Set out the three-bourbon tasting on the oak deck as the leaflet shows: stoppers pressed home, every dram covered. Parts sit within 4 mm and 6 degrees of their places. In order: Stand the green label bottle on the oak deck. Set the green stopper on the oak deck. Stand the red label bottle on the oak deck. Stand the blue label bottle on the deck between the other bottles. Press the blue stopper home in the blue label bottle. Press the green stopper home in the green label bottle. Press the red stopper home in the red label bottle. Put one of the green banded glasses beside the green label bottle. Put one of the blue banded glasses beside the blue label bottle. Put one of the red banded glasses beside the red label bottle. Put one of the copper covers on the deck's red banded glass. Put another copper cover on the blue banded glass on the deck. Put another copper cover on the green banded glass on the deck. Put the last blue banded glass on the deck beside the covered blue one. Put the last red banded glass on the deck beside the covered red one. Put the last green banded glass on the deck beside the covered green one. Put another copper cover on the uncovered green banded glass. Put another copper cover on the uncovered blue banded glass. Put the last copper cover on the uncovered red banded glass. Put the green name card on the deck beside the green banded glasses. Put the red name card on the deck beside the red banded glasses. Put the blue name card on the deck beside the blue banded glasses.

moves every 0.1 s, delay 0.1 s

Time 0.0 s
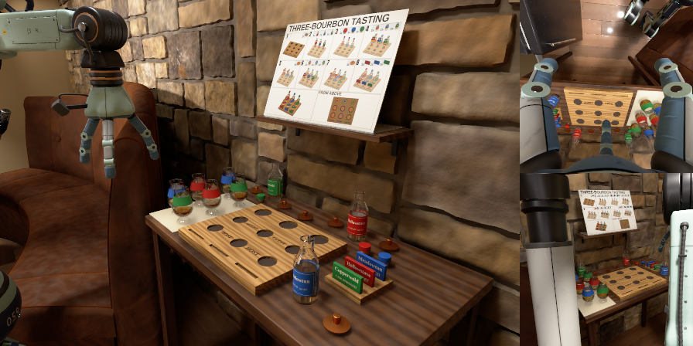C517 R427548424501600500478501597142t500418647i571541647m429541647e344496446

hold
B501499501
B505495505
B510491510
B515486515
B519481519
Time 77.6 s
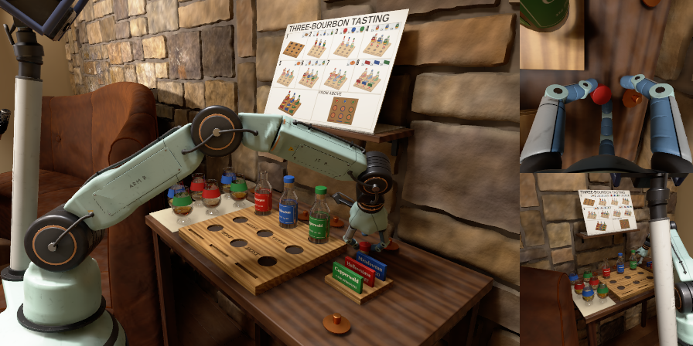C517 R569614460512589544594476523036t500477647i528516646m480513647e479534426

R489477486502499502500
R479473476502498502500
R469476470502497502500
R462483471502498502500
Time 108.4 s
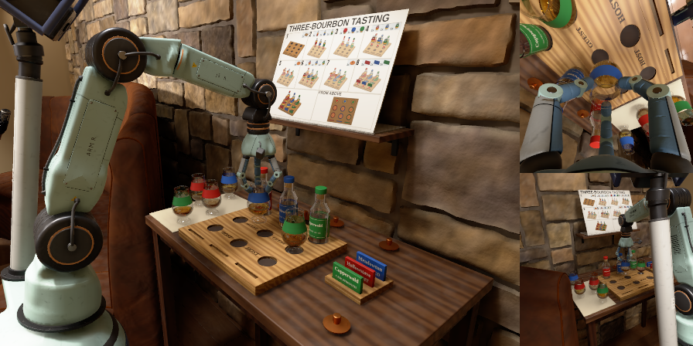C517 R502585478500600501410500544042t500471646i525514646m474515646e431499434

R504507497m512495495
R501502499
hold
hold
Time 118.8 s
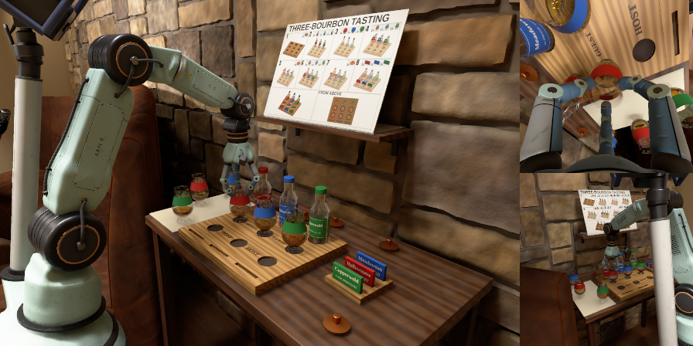C517 R485592500501600501405501531043t500470646i526515647m474515646e429500439

Rt500494500i506503500m495503500
R500501500t500494500i506503500m494504500
Rt500497500i504502500m497502500
Rt500499500
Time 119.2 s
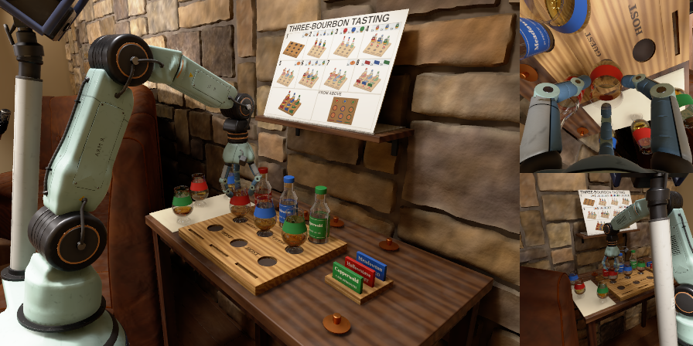C517 R485592500501600501405501531056t500464647i531517647m469518646e430500439

R500498500
R500491500
R500483501500502500500
R499477503501508499500
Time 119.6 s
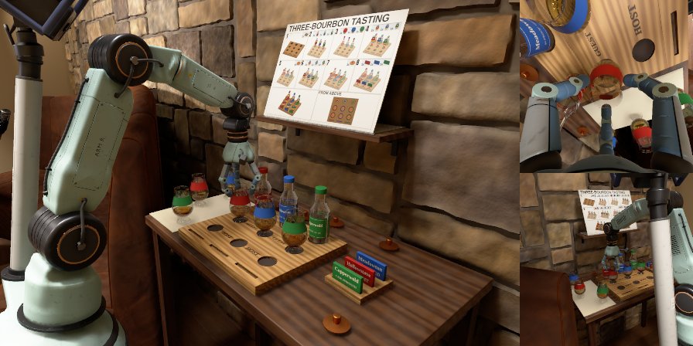C517 R485589500501600501405501532057t500464646i532518647m468518646e429499439

R498477506501514498500
R497481511501517498500
R498486517502518497500
R499493519502517497500
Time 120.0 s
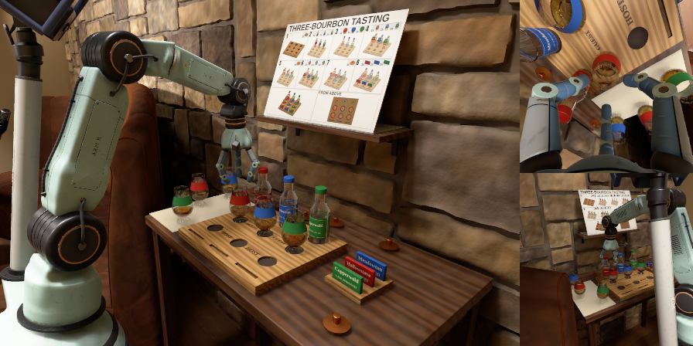C517 R484580504505600502414503551057t500464646i532518647m468518646e427499438

R501497519503517497500
R502500517503518497500
R503502516504518497500
R503503516504517497500
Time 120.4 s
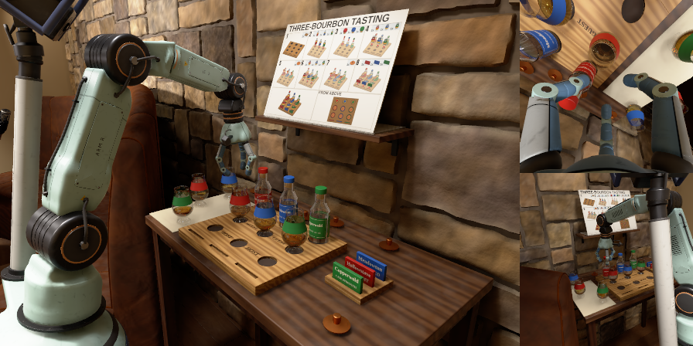C517 R485579512510599504431504573057t500464646i532518647m468518646e428500441

R504503515504517497500
R504503514505517496500
R504503513505518496500
R504503512506517497500
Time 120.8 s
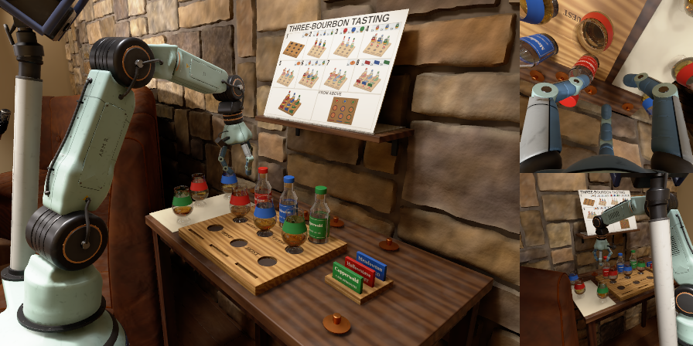C517 R487580519517598507453501588057t500464646i532518647m468518646e429501444

R505504512506517497500
R505504511506517497500
R505504511506517497500
R505504511507517498500
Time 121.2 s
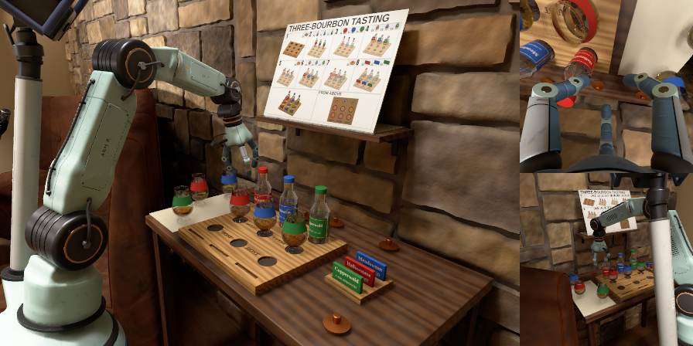C517 R489582524523597511478494597057t500464646i532518647m468518646e429502446

R505504510507516498500
R506504509507516498500
R506504509507516498500
R506505510507517498500
